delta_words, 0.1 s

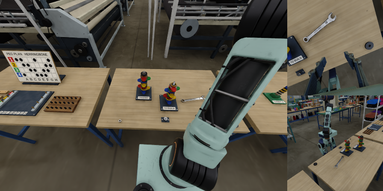R 466 546 351, -1 100 0, 98 1 -21, 74. Base. Camera 1542, 0 78 62, 100 0 0

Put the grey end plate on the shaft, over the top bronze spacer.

R right 54 down 24 near 20 cw 2 B500500500
